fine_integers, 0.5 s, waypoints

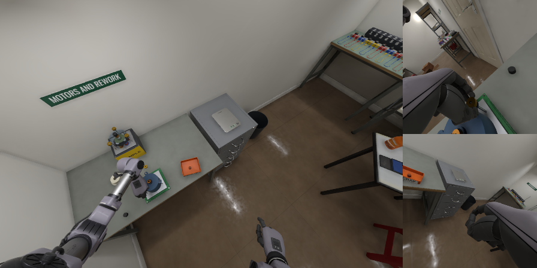R 231 -251 246, 0 0 -100, 100 0 0, 0, tips 32 78 94, 26 110 121, 5 41 64, -11 37 59, -27 36 54. L 234 400 104, 1 1 -100, 73 68 1, 20, tips 15 -29 124, 22 -64 126, 5 -65 126, -12 -43 56, -28 -40 51. Base. Camera 223 21 1018, 47 15 -87, 31 -95 0
23090,-25089,24576,22177,22246,-92,0,3245,7819,9428,2642,10971,12129,500,4063,6387,-1122,3743,5869,-2686,3625,5427,23417,40011,10436,12569,28752,128,1994,1491,-2943,12441,2196,-6413,12624,500,-6460,12608,-1178,-4289,5588,-2769,-3993,5097,0,0,0

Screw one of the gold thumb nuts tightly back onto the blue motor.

23118,-25097,24591,22174,22237,-98,0,3241,7814,9425,2680,10981,12126,500,4013,6408,-1109,3790,5840,-2659,3633,5419,23351,39824,10427,-3503,31234,108,3356,1458,-2261,12449,2307,-7237,12535,500,-7101,12577,-1176,-4175,6113,-2716,-3828,5570,-4,-4,1
